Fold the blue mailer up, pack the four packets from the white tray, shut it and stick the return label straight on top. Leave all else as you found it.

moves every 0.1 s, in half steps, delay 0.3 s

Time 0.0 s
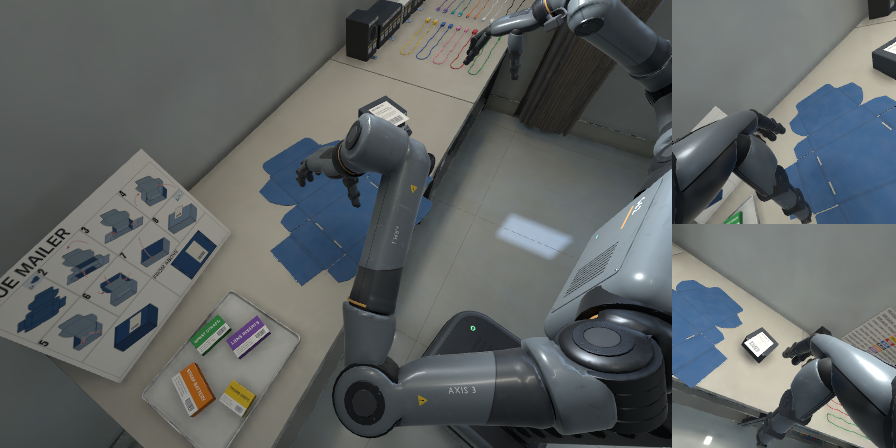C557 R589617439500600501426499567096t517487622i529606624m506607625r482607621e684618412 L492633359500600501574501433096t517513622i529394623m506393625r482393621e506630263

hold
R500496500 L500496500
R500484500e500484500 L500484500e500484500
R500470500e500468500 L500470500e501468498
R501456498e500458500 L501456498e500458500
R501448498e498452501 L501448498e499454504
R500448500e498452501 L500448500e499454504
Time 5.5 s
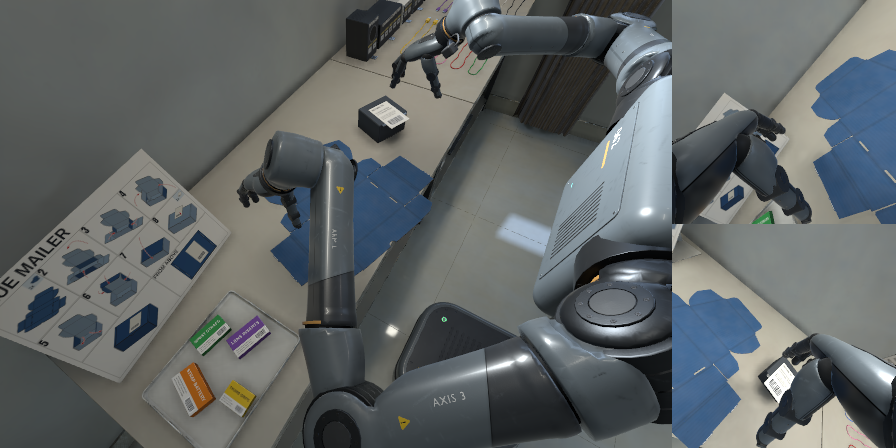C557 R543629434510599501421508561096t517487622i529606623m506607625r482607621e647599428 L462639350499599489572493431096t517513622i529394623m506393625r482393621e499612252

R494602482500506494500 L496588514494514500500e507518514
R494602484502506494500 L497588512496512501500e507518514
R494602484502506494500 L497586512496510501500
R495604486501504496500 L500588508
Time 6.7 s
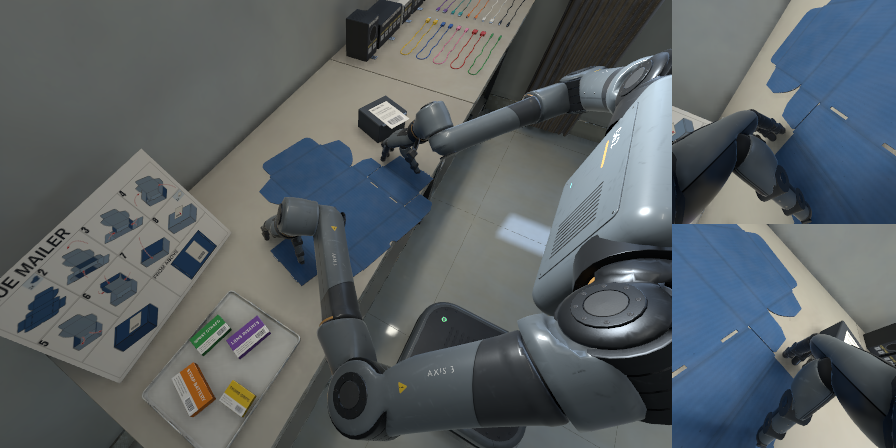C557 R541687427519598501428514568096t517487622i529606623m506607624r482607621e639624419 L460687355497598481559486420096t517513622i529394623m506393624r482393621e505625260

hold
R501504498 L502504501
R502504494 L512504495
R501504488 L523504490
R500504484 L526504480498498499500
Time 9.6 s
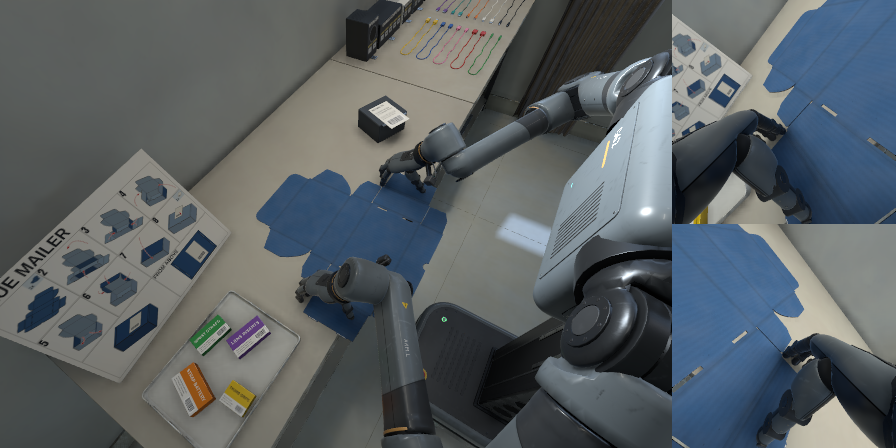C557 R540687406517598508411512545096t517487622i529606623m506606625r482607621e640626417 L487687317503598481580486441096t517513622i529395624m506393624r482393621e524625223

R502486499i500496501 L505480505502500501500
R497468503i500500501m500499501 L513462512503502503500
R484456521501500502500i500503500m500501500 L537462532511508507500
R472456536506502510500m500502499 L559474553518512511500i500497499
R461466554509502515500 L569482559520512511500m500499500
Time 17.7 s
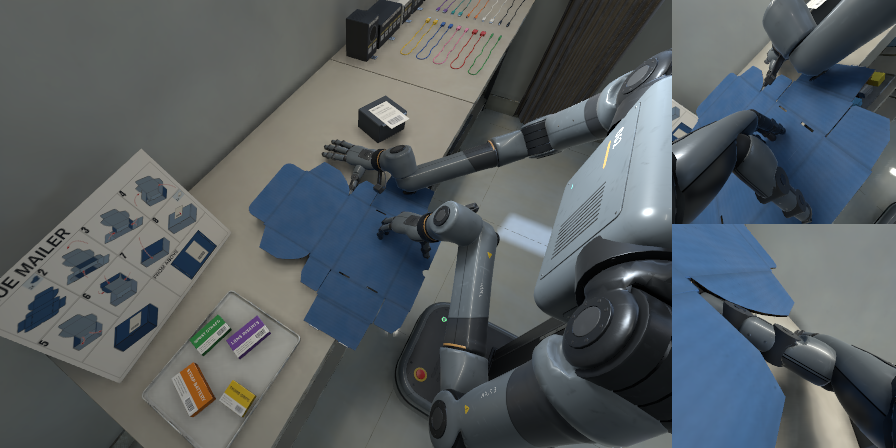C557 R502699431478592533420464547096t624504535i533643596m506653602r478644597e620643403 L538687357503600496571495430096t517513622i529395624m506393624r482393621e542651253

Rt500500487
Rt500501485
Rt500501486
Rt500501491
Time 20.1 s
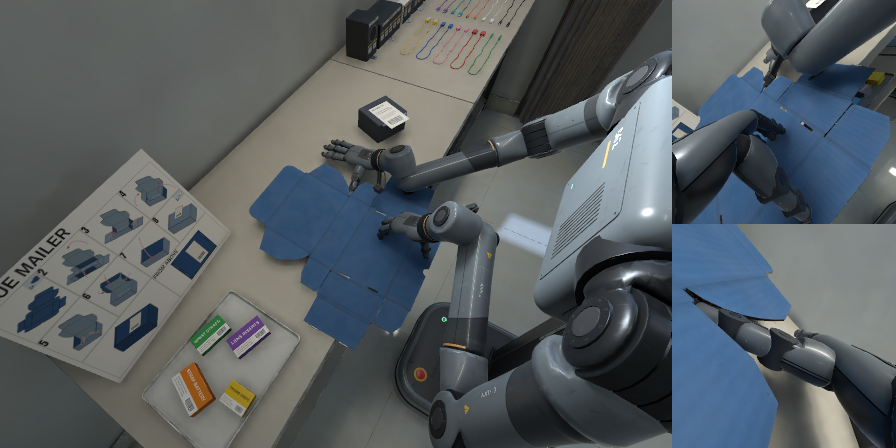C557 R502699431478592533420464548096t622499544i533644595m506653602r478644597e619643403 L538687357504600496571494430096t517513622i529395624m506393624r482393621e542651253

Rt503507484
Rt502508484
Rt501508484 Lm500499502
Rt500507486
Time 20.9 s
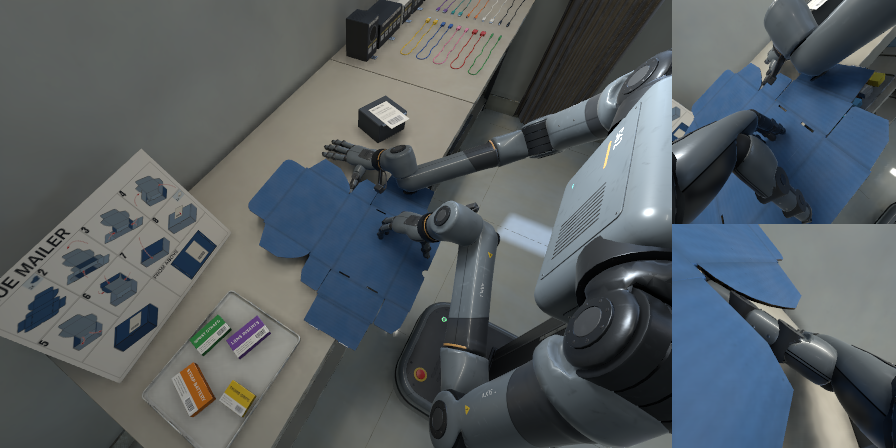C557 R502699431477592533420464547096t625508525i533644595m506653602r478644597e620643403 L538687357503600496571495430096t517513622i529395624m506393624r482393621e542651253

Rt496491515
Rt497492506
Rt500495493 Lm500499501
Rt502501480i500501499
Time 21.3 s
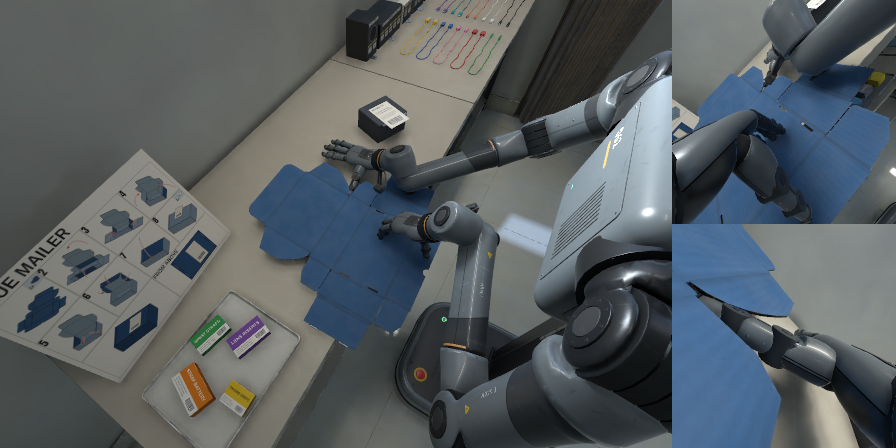C557 R502699431478592533420464547096t624505540i534644595m506653602r478644597e620643403 L538687357503600496571495430096t517513622i529395624m506393625r482393621e542651253

Rt502501480
Rt501501480
Rt499501480
Rt499502482
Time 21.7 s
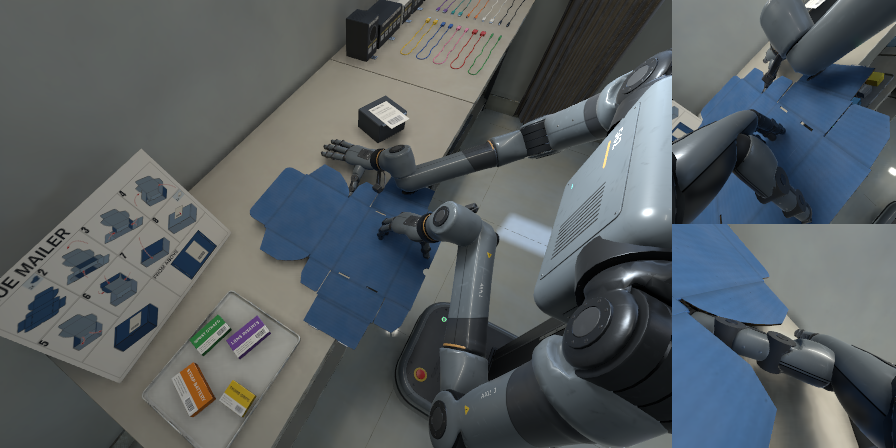C557 R502699431478592532420464548096t623500542i534644595m506653602r478644597e619643403 L538687357504600496571494430096t517513622i529395624m506393625r482393621e542651253

Rt500502489
Rt501500501
Rt500496511
Rt498494517
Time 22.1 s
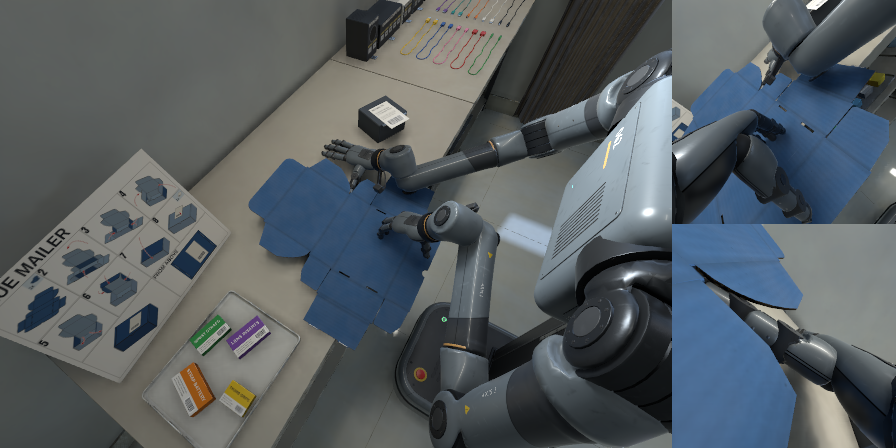C557 R502699431478592533420464548096t624505522i534645594m506653602r478644597e620643403 L538687357503600496571495430096t517513622i529395624m506393625r482393621e542651253

Rt496492516
Rt497493511 Lm500499501
Rt500497499
Rt503503484
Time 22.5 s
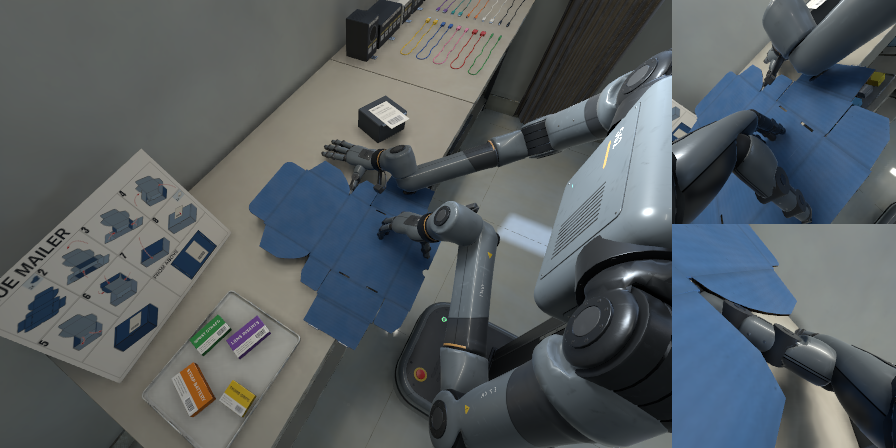C557 R502699431478592533420464548096t624503536i534645594m506653602r478644597e620643403 L538687357503600496571495430096t517513622i529395624m506393625r482393621e542651253

Rt503503482
Rt502501481
Rt501501480 Lm500500501
Rt500500480
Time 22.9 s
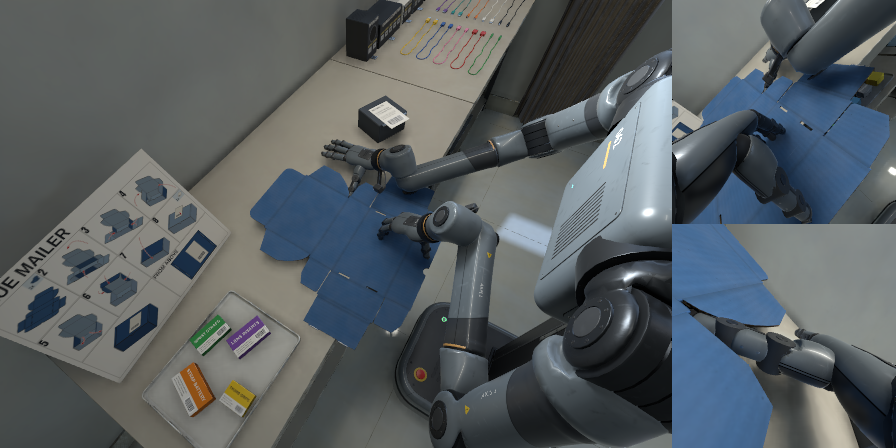C557 R502699431478592532420464547096t624504543i534645594m506653602r478644597e620643403 L538687357504600496571494430096t517513622i529395624m506392624r482393621e542651253

Rt499500482
Rt498496489
Rt498492499
Rt497489510 Lm500499502
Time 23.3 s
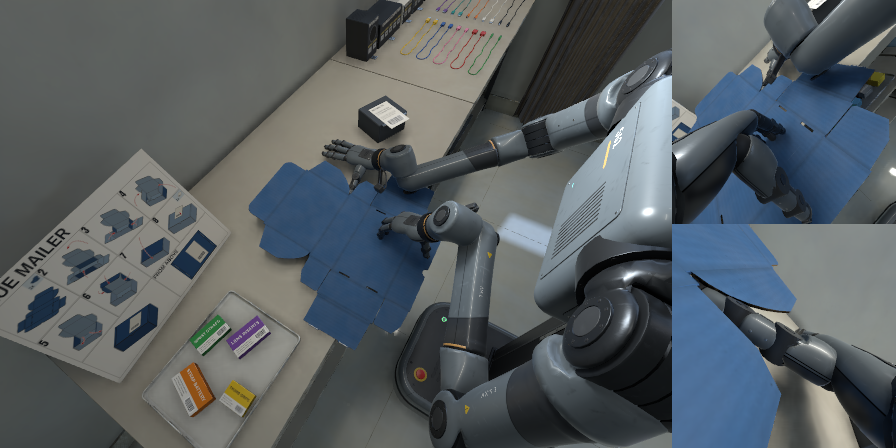C557 R502699432478592532420464547096t625508529i534645594m506653602r478644597e620643403 L538687357503600496571495430096t517513622i529395624m506393624r482393621e542651253

Rt497490515
Rt497491516
Rt497493510
Rt500498499
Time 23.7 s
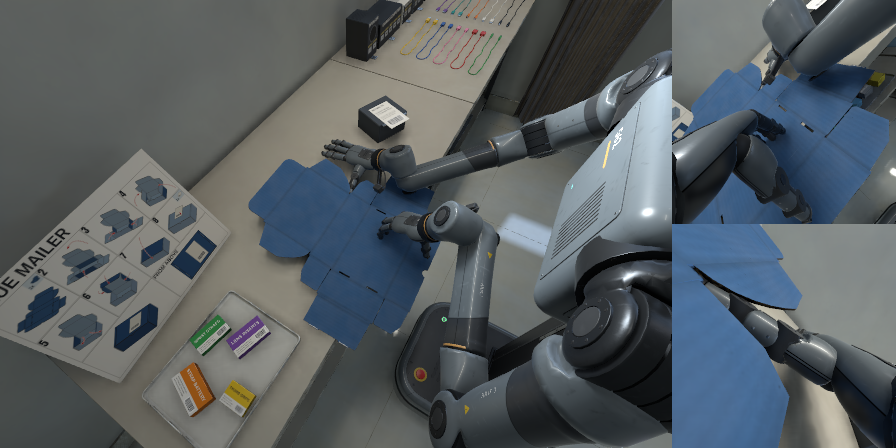C557 R502699431478592533420464548096t624504529i534645594m506653602r478644597e620643403 L538687357503600496571495430096t517513622i529395624m506393624r482393621e542651253

Rt503506485
Rt503506484
Rt502506483 Lm500500502
Rt501505482
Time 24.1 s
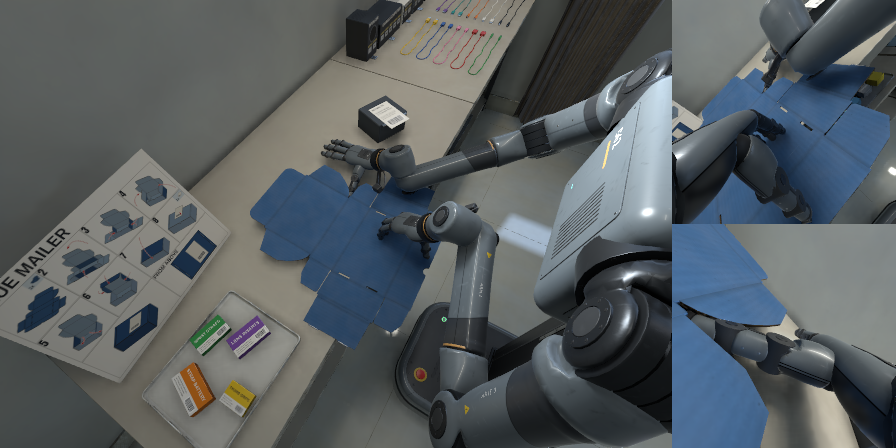C557 R502699431478592532420464548096t622499547i534645594m506653602r478644597e619643403 L538687357504600496571494430096t517513622i529395624m506392624r482393621e542651253

Rt500501481
Rt500501485 Lm500500501
Rt499496492
Rt498490502
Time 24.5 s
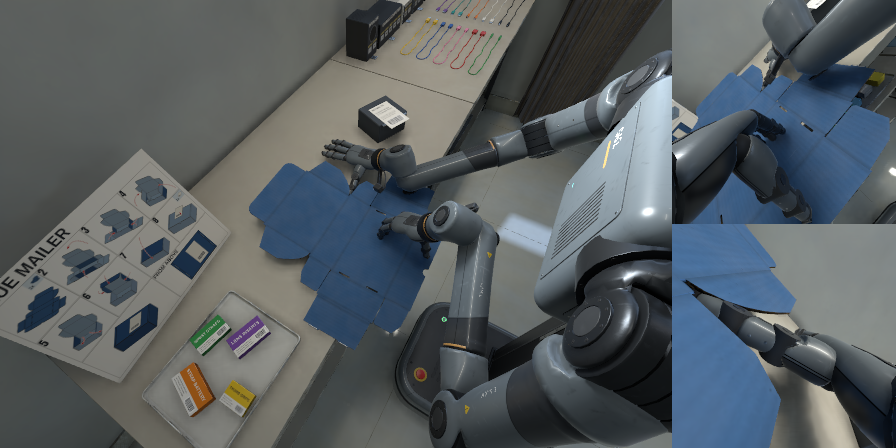C557 R502699432478592532420464548096t625507533i534645594m506653602r478644597e620643403 L538687357503600496571495430096t517513622i529395624m506393625r482393621e542651253

Rt496485511
Rt495485512
Rt494485512
Rt496490505
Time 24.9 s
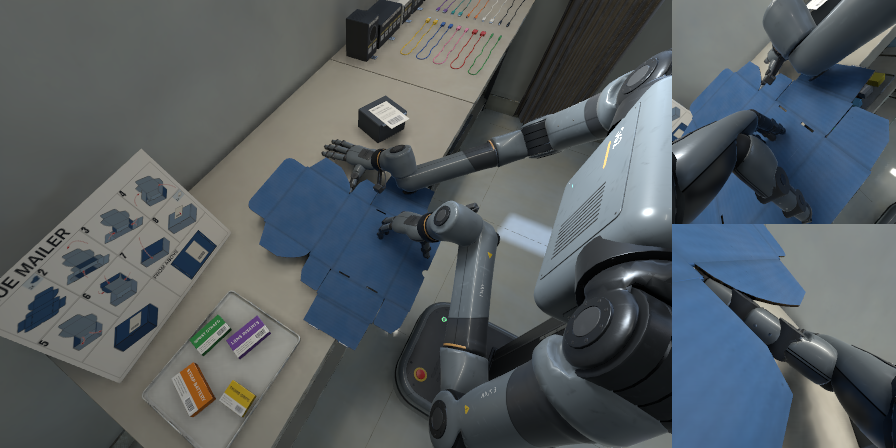C557 R502699431478592533420464548096t625507526i534645594m506653602r478644597e620643403 L538687357503600496571495430096t517513622i529395624m506393624r482393621e542651253

Rt501498495
Rt504507484
Rt504507484
Rt503509485
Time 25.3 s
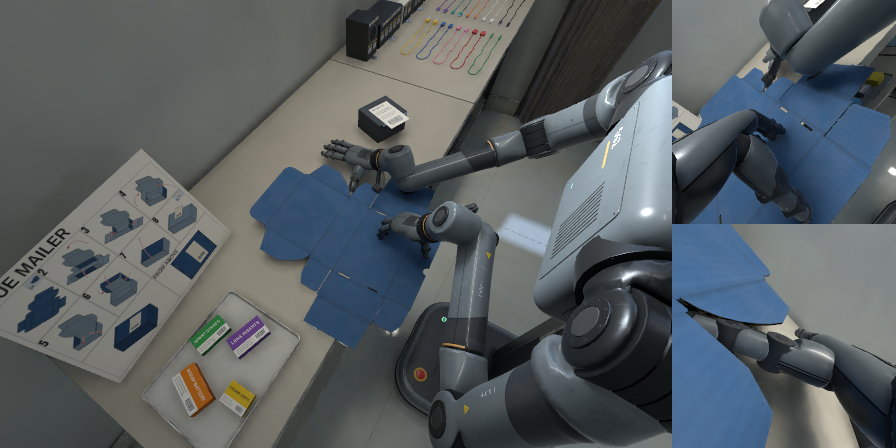C557 R502699431478592532420464549096t620495545i534645594m506653602r478644597e619643403 L538687357504600496571494430096t517513622i529395624m506393624r482393621e542651253

Rt502509485
Rt501508484
Rt500504486
Rt500499493
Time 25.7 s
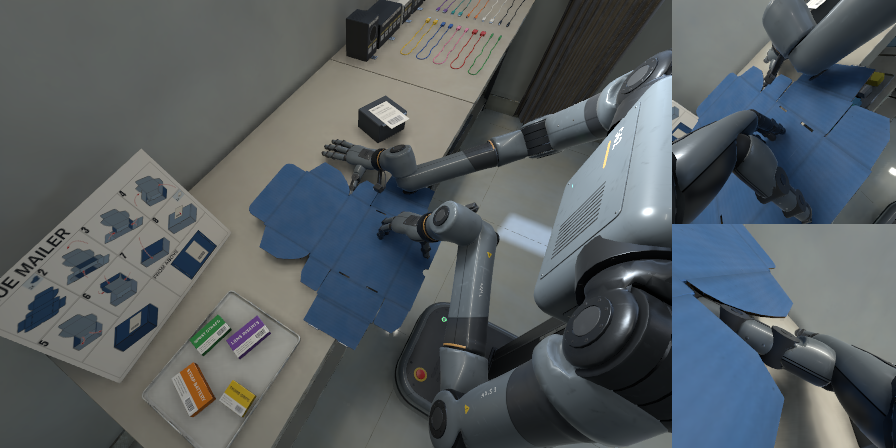C557 R502699432478592532420464548096t624503535i534645594m506653602r478644597e620643403 L538687357503600496571495430096t517513622i529395624m506393624r482393621e542651253

Rt499494502
Rt497489510 Lm500499502
Rt495484512
Rt494485512
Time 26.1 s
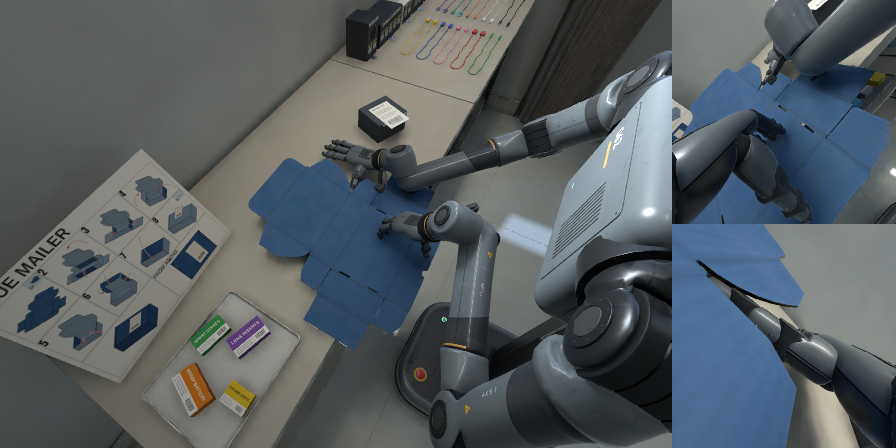C557 R502699431478592533420464547096t625508524i534645594m506653602r478644597e620643403 L538687357503600496571495430096t517513622i529395624m506393624r482393621e542651253

Rt497492505
Rt501500493
Rt504507484
Rt504508485
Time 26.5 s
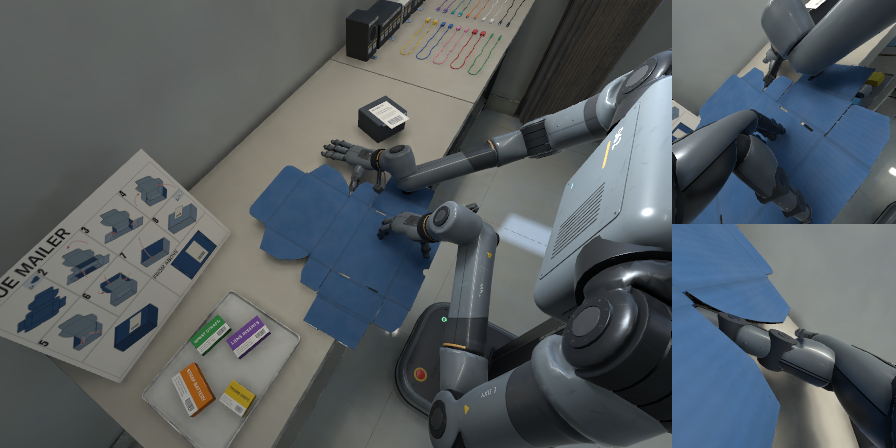C557 R502699431478592533420464548096t621497543i534645594m506653602r478644597e619643403 L538687357504600496571495430096t517513622i529395624m506393625r482393621e542651253

Rt503508485
Rt502509485 Lm500500501
Rt501507484
Rt500505486
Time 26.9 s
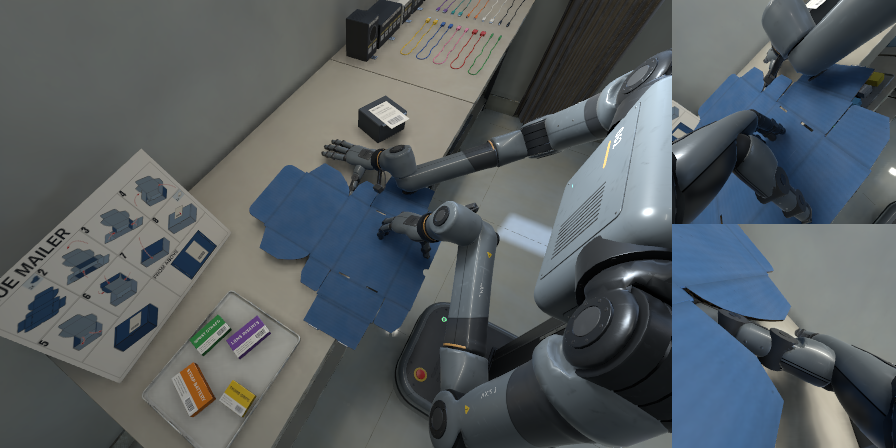C557 R502699431478592533420464548096t624502537i534645594m506653602r478644597e620643403 L538687357503600496571495430096t517513622i529395624m506393625r482393621e542651253

Rt500500493
Rt499495502
Rt498491511
Rt497489514
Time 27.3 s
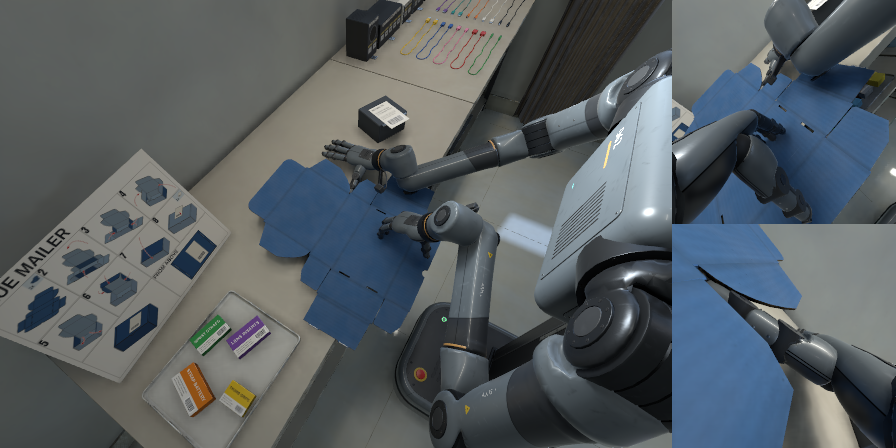C557 R502699431477592533420464547096t625509525i534645594m506653602r478644597e620643403 L538687357503600496571495430096t517513622i529395624m506393624r482393621e542651253

Rt495488514
Rt497492505
Rt500497493
Rt503504482
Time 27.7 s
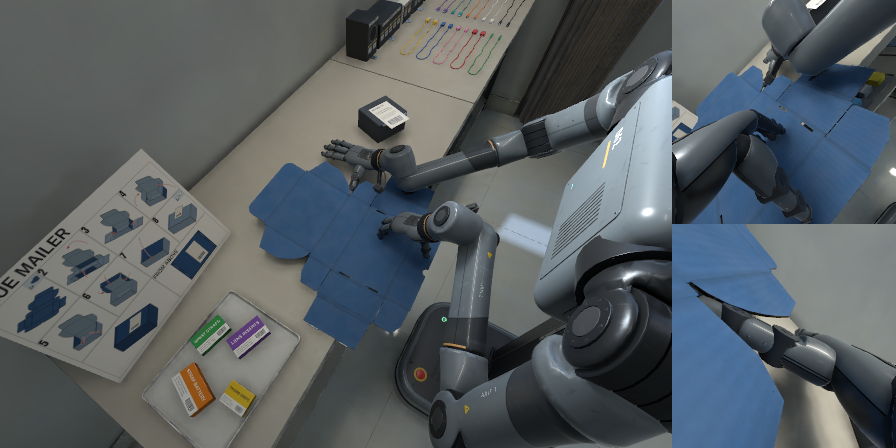C557 R502699431478592533420464548096t624502538i534645594m506653602r478644597e620643403 L538687357503600496571495430096t517513622i529395624m506393624r482393621e542651253

Rt503505483
Rt502505483
Rt501506483
Rt500505483
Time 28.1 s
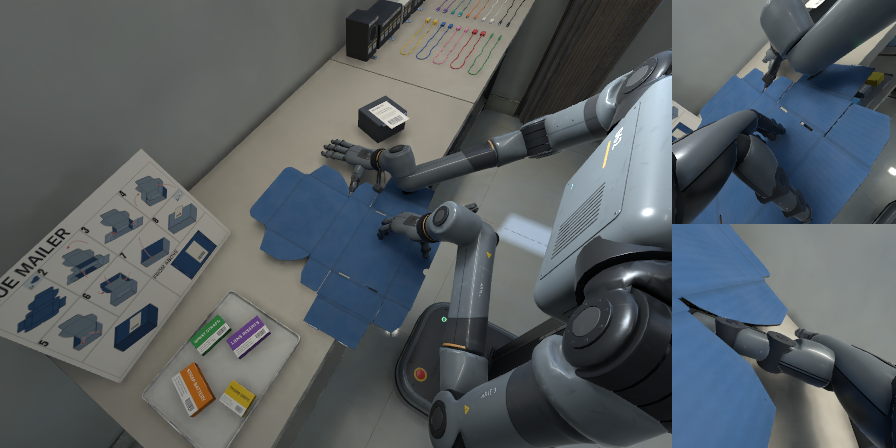C557 R502699431478592532420464548096t622499542i534645594m506653602r478644597e619643403 L538687357504600496571494430096t517513622i529395624m506393624r482393621e542651253

hold
Rt500500496
Rt500497506
Rt499493514
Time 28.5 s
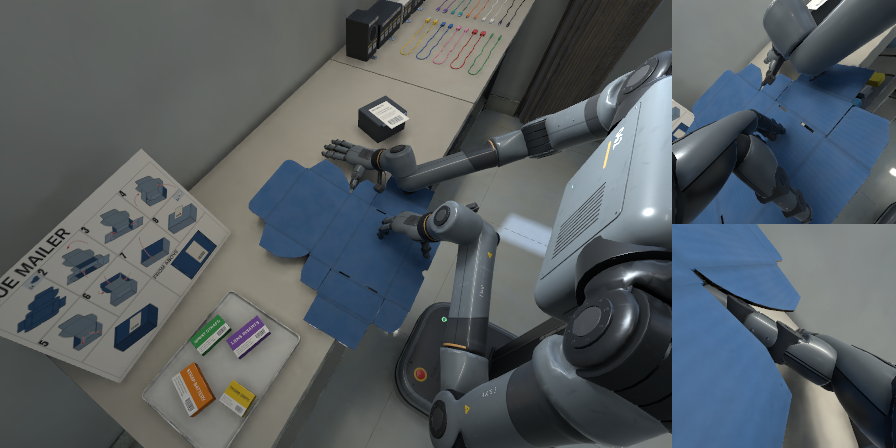C557 R502699431478592533420464547096t625505526i534645594m506653602r478644597e620643403 L538687357503600496571495430096t517513622i529395624m506393624r482393621e542651253

Rt497493516
Rt496493514
Rt498496504
Rt502502491
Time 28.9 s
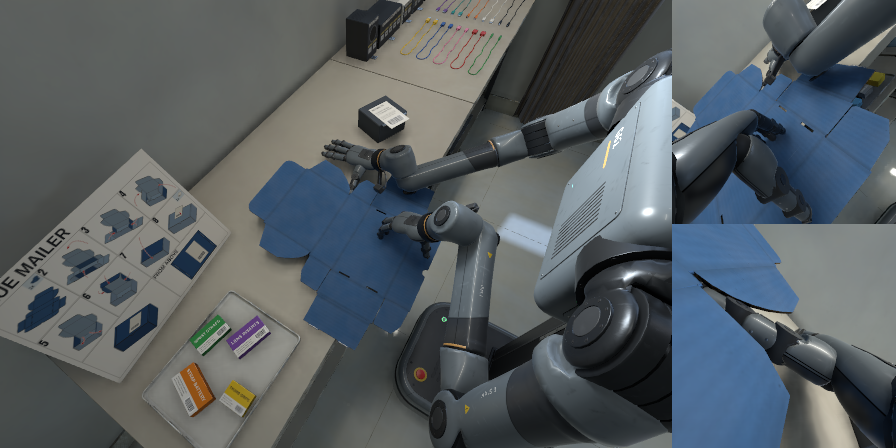C557 R502699431478592533420464547096t624504533i534645594m506653602r478644597e620643403 L538687357503600496571495430096t517513622i529395624m506393624r482393621e542651253

Rt503506483
Rt503506484
Rt502507484
Rt501507484
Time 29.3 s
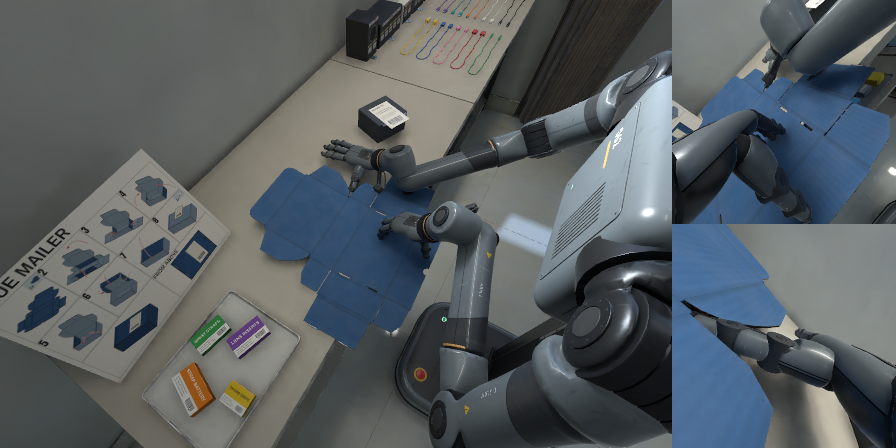C557 R502699431478592532420464548096t622499546i534645594m506653602r478644597e620643403 L538687357504600496571494430096t517513622i529395624m506392624r482393621e542651253

Rt501507484 L501526496
R496500499t501505489 L499530496
R494500490t500501497 L499534496
R493498480496498499500t499496507 L501536496m500500502
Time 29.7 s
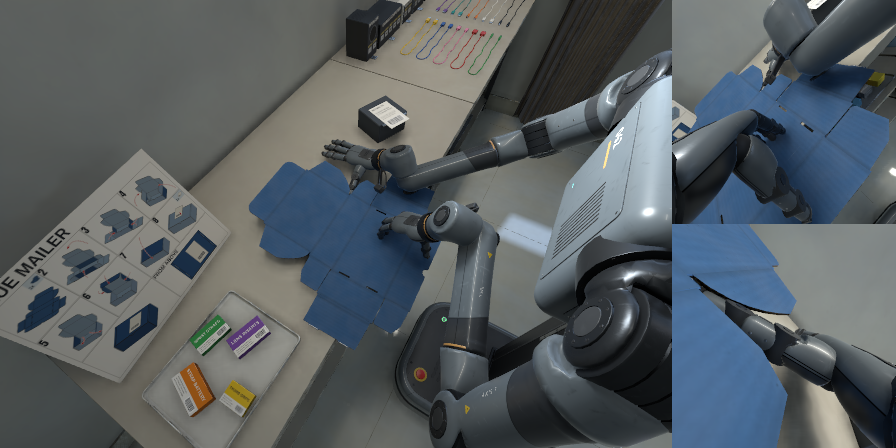C557 R502699431477592533420464547096t625506531i534645594m506653602r478644597e620643403 L538687357503600496571495430096t517513622i529395624m506393624r482393621e542651253

R494488476496496499500t498491514
R496478476496494501500t497489515
R504472478498494501500t496490510 Lm500499502
R514472477499494502500t499493499 L502530494
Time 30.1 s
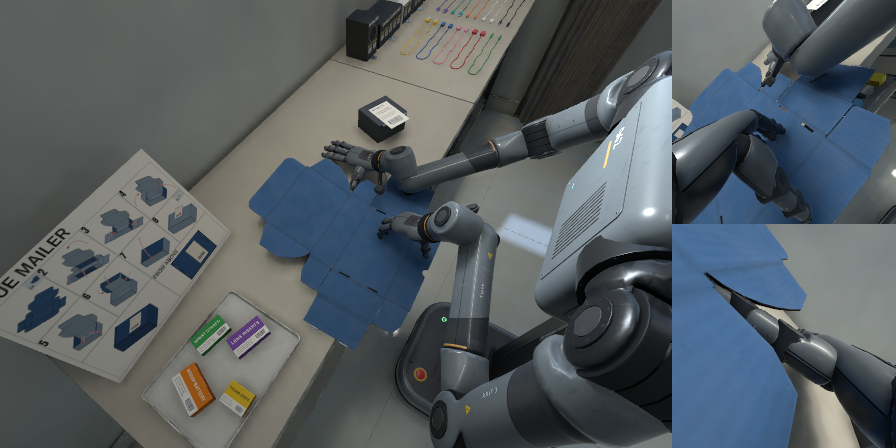C557 R502699430477592533419464547096t625509530i534645594m506653602r478644597e620643402 L537687357502600497571496430096t517513622i529395624m506393624r482393621e543651253

R523476475t502498485
R529480477501496502500t503500480
R530482479503498503500t502502481
R530486479501498502500t501502481e537496501 Lm500499502
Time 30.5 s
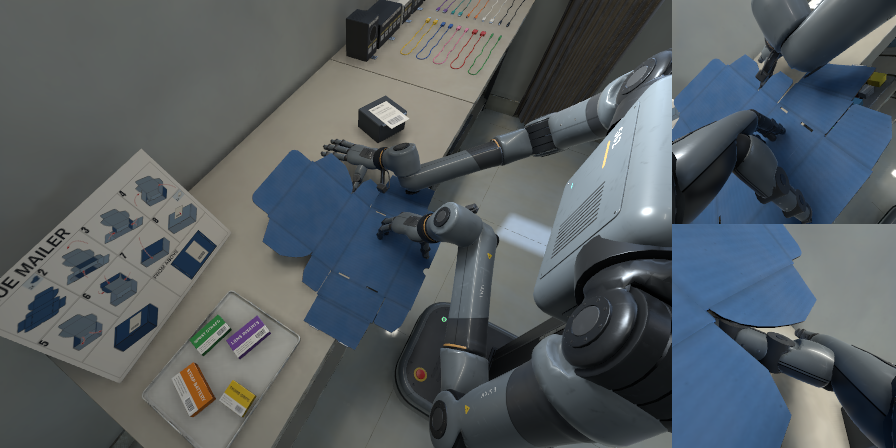C557 R503693426475592531418463545096t622505550i534645594m506653602r478644597e623642404 L537688357502600497571496430096t517513622i529395624m506394624r482393621e543651253

R532492479501498504500t500502481e537494501
R534500480501498504500t499497487 Lm500499502
R534506482501498502500t498492496i500499501
R532512481501498502500t497485510
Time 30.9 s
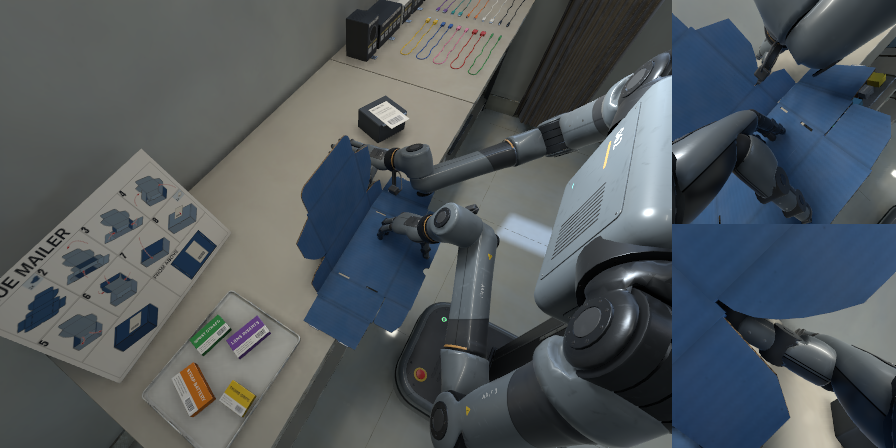C557 R510689421473591532419460543096t626510529i534645594m506653602r478644597e633642403 L538688357503600497571496430096t517513622i529395624m506393624r482393621e543651252

R531520483t497484512i500499501
R531526485t496484511i500499501
R528530489t495486512
R523534490t495487512i500499501 L499530498
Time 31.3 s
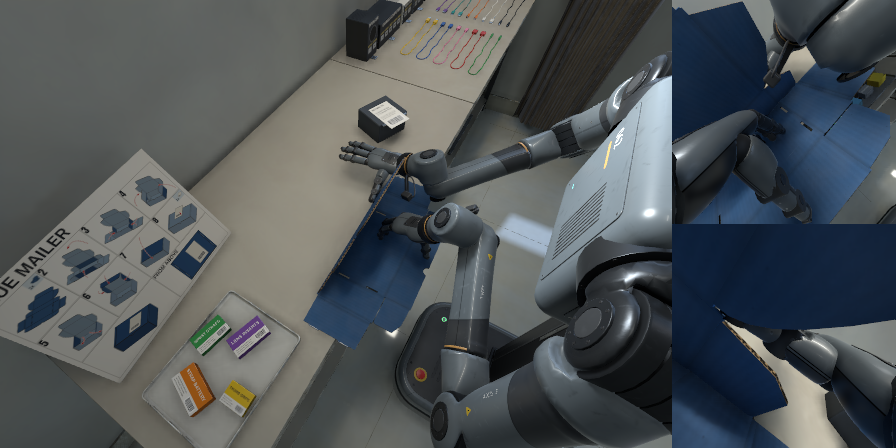C557 R516689417471590534420458543096t625509525i533644595m506653602r478644597e638642401 L538688357503600497571496430096t517513622i529395624m506392624r482393621e543651252

R519532492t495486512 Lm500500502
R511526497t495486512
Rt495486512
hold
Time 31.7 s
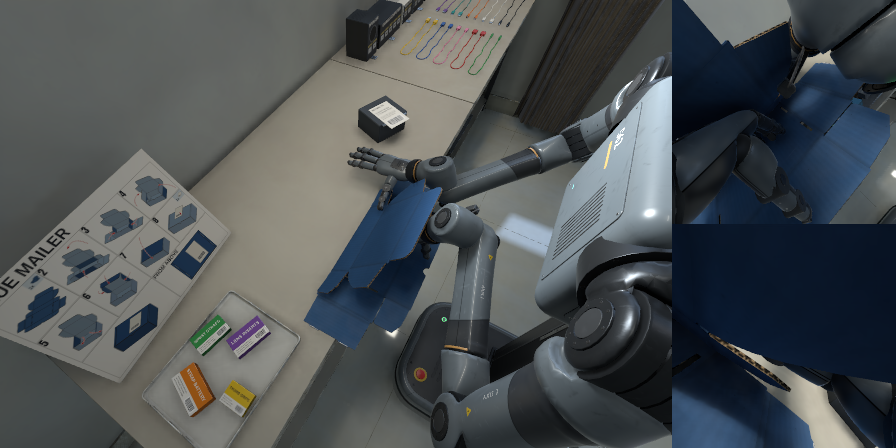C557 R522692414471590531421459546096t625507534i533643596m506653602r478644597e643643398 L538688357502600497571496430096t517513622i529395624m506392624r482393621e543651252

Lm500501502
Rt496486510
Rt496486510
hold
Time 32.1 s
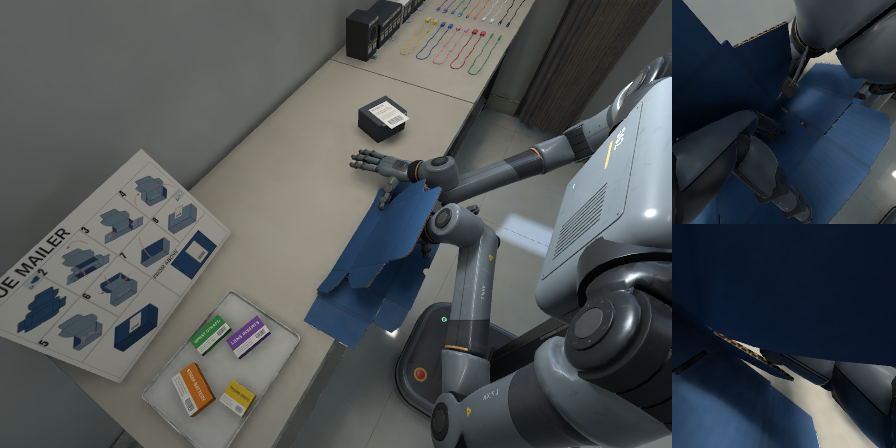C557 R523693413470592527421460547096t625510537i533643597m506653602r478644597e644643398 L538688357502600497571497430096t517513622i529395624m506392624r482393621e543651252

Rt496487509
Rt496486508
R496514507t496485507
R481502518t496484506 Lm500502502
R468492527514496495500t496484505e473498518
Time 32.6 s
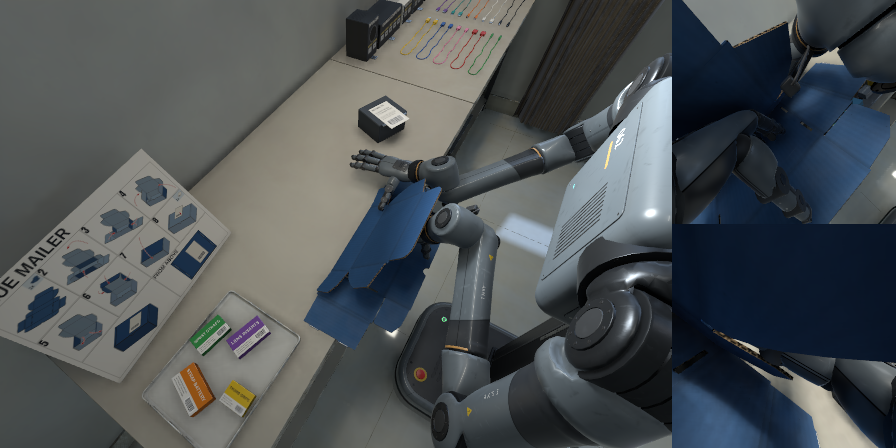C557 R523693413470591527421460547096t625511538i533643597m506653602r478644597e644642398 L538688357502600497571497430096t517513622i529395624m506392624r482393621e543651252

R460486533t496487503e465494524
R461488539509498496500t498492496
R461498546503498495500t500499488
R466508553500498492500t502506483
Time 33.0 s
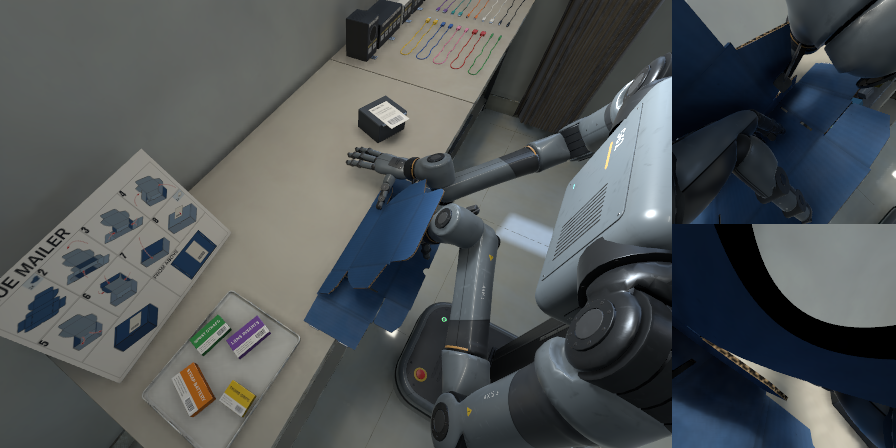C557 R519691415471591529420461545096t623502540i533643597m506653602r478644597e641642401 L538688357502600497571497430096t517513622i529395624m506392624r482393621e543651252

R475516564498498491500t503509485
R489518574495498488500t502508492
R508508579493498488500t500500503
R517484571495498488500t499494506e506454547
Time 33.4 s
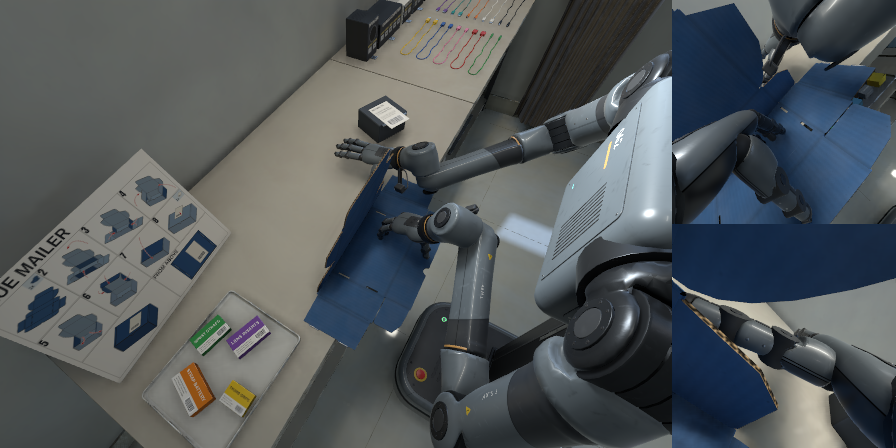C557 R512690424475592530418463544096t623498530i533643597m506653602r478644597e632641405 L538688357502600497571496430096t517513622i529395624m506393624r482393621e543651253

R516446548496496491500t499495507e515442554
R511434521496494493500
R504462507t500498502
Rt500499501
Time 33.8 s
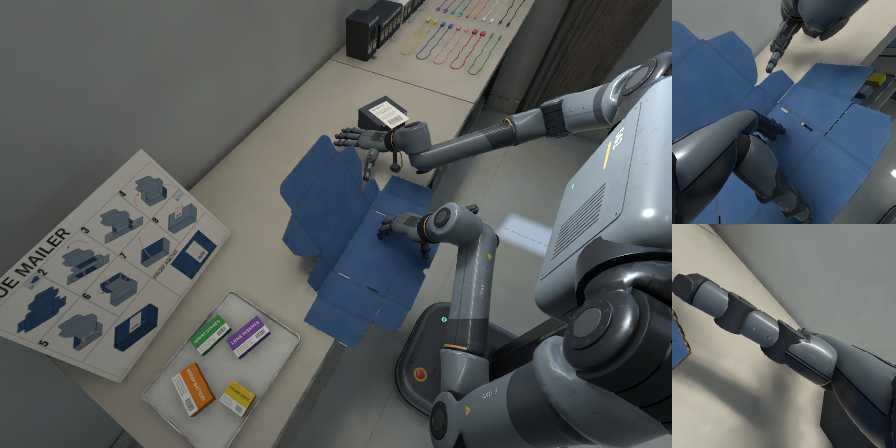C557 R514689441484595526414473544096t624502529i533643597m506653602r478644597e631630416 L538688357502600497571496430096t517513622i529395624m506393624r482393621e543651253

R495504503
hold
R497504503
hold
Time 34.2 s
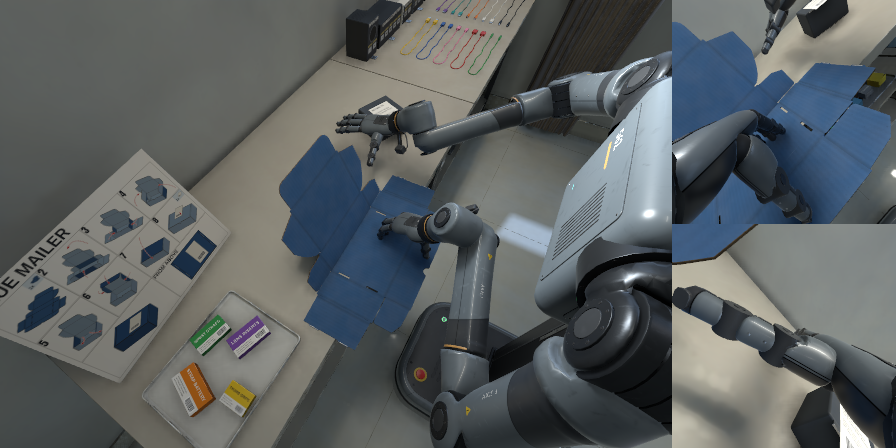C557 R515681442485596525413476542096t625505534i533643597m506653602r478644597e632626419 L538688357503600497571496430096t517513622i529395624m506393624r482393621e543652253

R497506505
R494508507
hold
hold
Lm500500502
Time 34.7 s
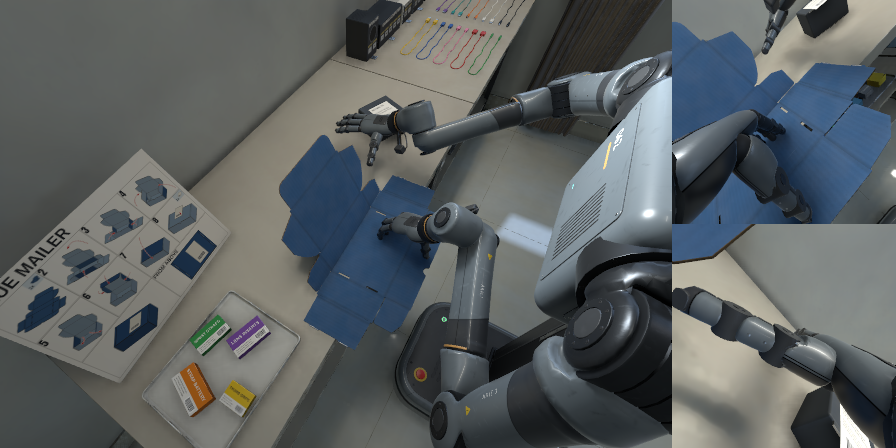C557 R515681442485596525413476542096t624503533i533643597m506653602r478644597e632626419 L538688357503600497571496430096t517513622i529395624m506393624r482393621e543652253

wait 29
Lm500500502
hold
hold
hold
hold
hold
hold
hold
hold
hold
hold
hold
hold
hold
hold
hold
hold
hold
hold
hold
hold
hold
hold
hold
R524474494490478491500t492489525i498482517m500464522r504464524 L499512496
R552446483482454481500t473481554i496467526m500461522 L495492495487500486500
R562438477479446478500t446481571m500463517 L476476488479498478500
R563440471478448480500t419491563m500482505r501489504 L458466479471496468500
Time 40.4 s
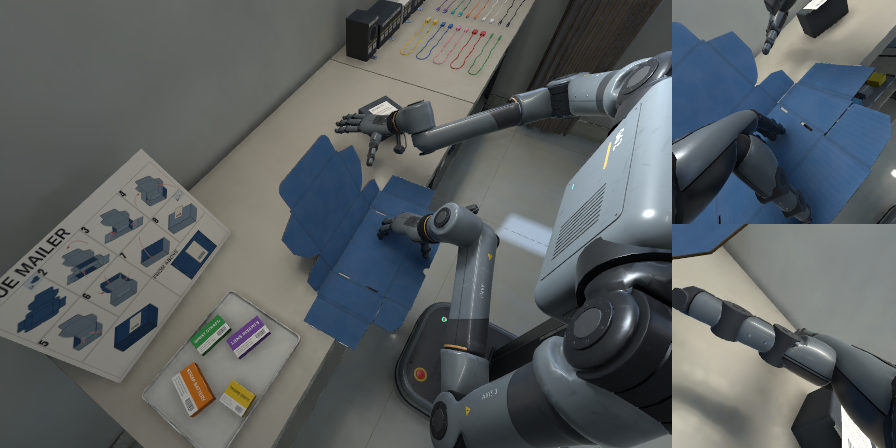C557 R515682443485596525413476542096t624503533i533643597m506653602r478644597e632627419 L538688357503600497571496430096t517513622i529395624m506393624r482393621e543652253

R559450466483448485500t422502538i499491504m500492501 L449462474466496462500m500501499e471492546
R556466461486446492500t449506516 L447468472464496462500e468490552
R553482454488444497500 L449476474466496464500m500500498e472490551
R553496448491442504500t489503501 L454486478469496467500e468486543
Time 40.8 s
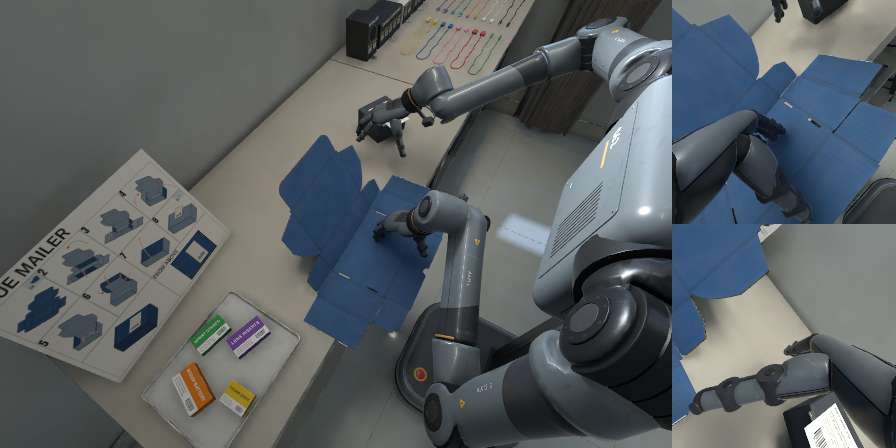C557 R527670438494600507401493510096t573480606i529609622m506610625r482608621e641598430 L533683354517597484570476433096t517513622i529395624m506393626r482393621e540652257

R551506441494440507500 L469502486479496478500e465484522
R550508436494438509500 L487518495e475488502
R552510427493440511500 L499526498498500499500e490494491
R555512415493444513500 L501528498
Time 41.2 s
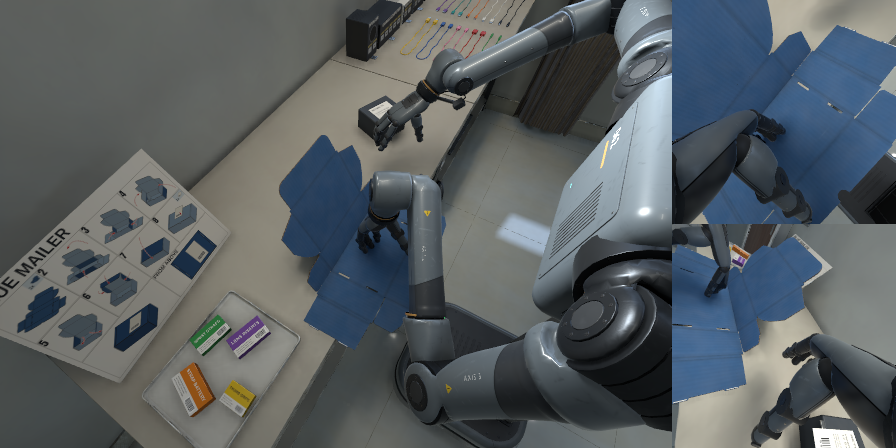C557 R539666427495600498405495469096t521486622i529606624m506607624r482607621e644582431 L524677347543582462561443445096t517513622i529395624m506393625r482393621e534649267

R556514403493452513500 L502524499
R554516396493464513500 Lm500496500
R550522397490476514500 L503520495i500496498m500494500
R544528402487484517500 L503520495i501495498m500493500
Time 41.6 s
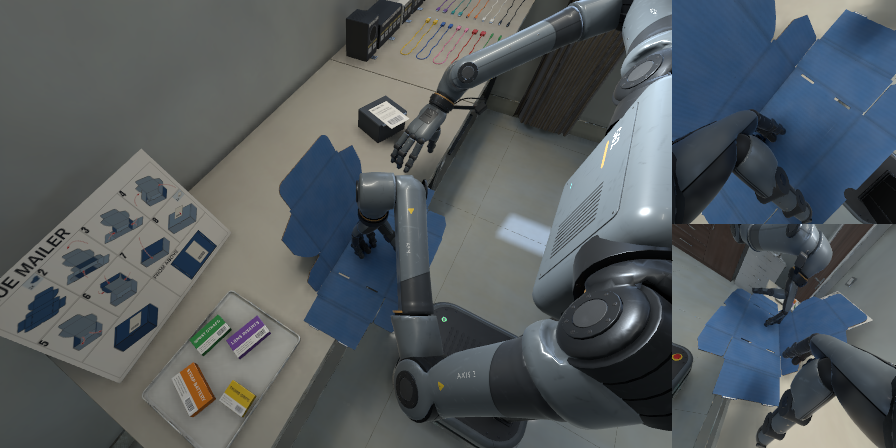C557 R550668411489599491429486431096t517487622i529606624m506607624r482607621e648581430 L522680347545580460560440447096t517513622i529397624m506397624r482393621e530647266

R540536411486492523500 Li501494498m500492500
R536546416482498528500 Li501492497m500491500r500498500
R533552420479502534500 Lm500489499
R532554426476504535500e561604450 Li501492497m500489499
